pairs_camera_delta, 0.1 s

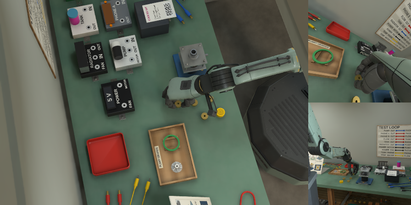R 87 4 1661, 0 35 94, -98 -18 6, 15, tips 19 39 148, 31 72 150, 8 74 149, -13 52 67. Base. Camera 1591, 1 -35 -94

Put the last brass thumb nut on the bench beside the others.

position x=+0 y=+4 z=+11 rotation rx=+0.0 ry=-0.1 rz=+0.0 grip=-15 thumb thumb_x=+1 thumb_y=+7 thumb_z=-1 index index_x=-1 index_y=-4 index_z=-1 middle middle_x=+0 middle_y=-3 middle_z=-1 ring ring_x=+0 ring_y=+0 ring_z=+0
